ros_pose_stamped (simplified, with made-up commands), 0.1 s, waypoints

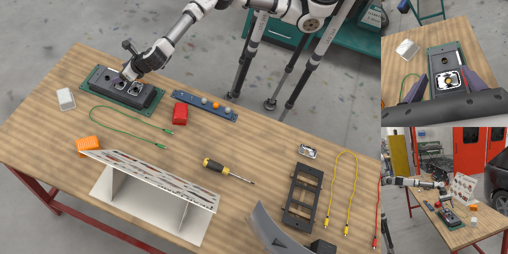R 572 -678 113, -15 -68 -72, -98 21 0, 77. Base. Camera 1342 -319 1106, -52 -3 -86, -20 98 8
pose: {position: {x: 0.5720, y: -0.6780, z: 0.1131}, orientation: {x: 0.585, y: -0.720, z: 0.235, w: 0.292}}
gripper: {position: 0.0768}
base: {forward: 0.0000, left: 0.0000, turn_left: 0.000}

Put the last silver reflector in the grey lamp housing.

pose: {position: {x: 0.5721, y: -0.6779, z: 0.1158}, orientation: {x: 0.586, y: -0.720, z: 0.231, w: 0.291}}
